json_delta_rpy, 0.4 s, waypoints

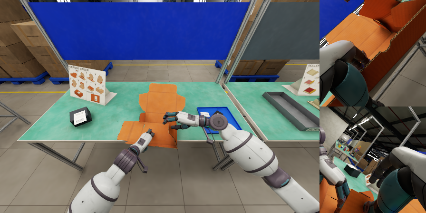R 545 -60 167, 24 64 -73, 16 71 68, 44, tips 21 26 153, 30 91 155, 6 91 155. L 517 77 2, 41 -5 -91, -82 42 -39, 75, tips 21 -10 153, 30 -107 155, 6 -105 154. Base. Head 0 45. Camera 170 -1 690, 71 0 -71, 0 -100 0

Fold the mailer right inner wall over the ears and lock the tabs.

{"right": {"position": {"x": 9.9, "y": -35.0, "z": 50.0}, "rotation": {"roll": -18.6, "pitch": 5.0, "yaw": 3.1}, "grip": 0.39, "thumb": {"thumb_x": 0.7, "thumb_y": -1.8, "thumb_z": 0.6}}, "left": {"position": {"x": -2.1, "y": 2.0, "z": -10.0}, "rotation": {"roll": 0.9, "pitch": 1.7, "yaw": -0.2}, "grip": 0.50, "thumb": {"thumb_x": 0.1, "thumb_y": -0.3, "thumb_z": 0.0}, "index": {"index_x": 1.0, "index_y": 12.6, "index_z": 0.0}, "middle": {"middle_x": 0.0, "middle_y": 3.0, "middle_z": 0.0}}, "base": {"forward": 0.7, "left": 0.3, "turn_left": 0.0}}
